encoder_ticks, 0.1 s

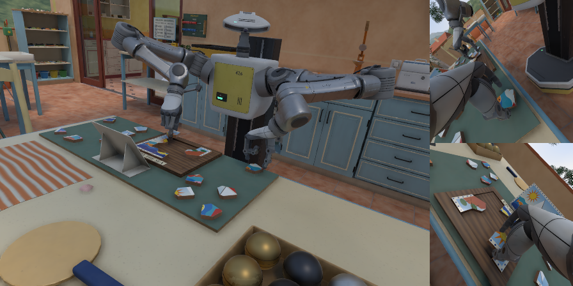R joints 101 51 -102 139 49 -63 99, 502 -12 67, -4 -2 -100, 91 41 -5, 29, tips 13 18 134, 17 79 136, 7 48 74, -11 45 65. L joints 59 95 -60 122 132 -62 -66, 459 338 50, -1 -2 -100, 13 99 -2, 38, tips 12 -13 134, 17 -88 135, 6 -47 80, -11 -43 71. Torso joints 529. Base. Camera 1250 690 444, -77 -52 -37, -58 81 8
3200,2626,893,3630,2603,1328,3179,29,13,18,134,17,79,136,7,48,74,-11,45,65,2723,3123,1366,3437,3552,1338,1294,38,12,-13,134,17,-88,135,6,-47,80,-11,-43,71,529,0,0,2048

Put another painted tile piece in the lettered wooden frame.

3204,2595,886,3629,2608,1280,3259,14,13,23,133,16,74,135,7,47,74,-11,44,66,2718,3123,1364,3437,3550,1344,1293,38,12,-13,134,17,-88,135,7,-47,80,-11,-43,71,528,0,0,2048
